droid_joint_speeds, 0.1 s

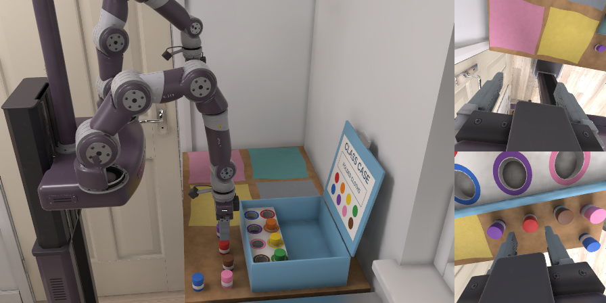R joints -11 39 35 100 -2 7 13, 380 -125 89, 0 -1 -100, 1 -100 1, 52. L joints 25 2 3 127 0 48 -25, 313 307 377, 0 0 -100, 0 -100 0, 94. Torso joints 878. Base. Camera 301 -1269 1009, 7 87 -49, 100 -9 -1

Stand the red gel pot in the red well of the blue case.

[0.00, 0.35, 0.08, -0.28, -0.08, -0.16, 0.08, 0.45, 0.01, -0.01, 0.00, 0.01, 0.00, 0.00, -0.01, 0.00, 0.000, 0.000, 0.000, 0.00]
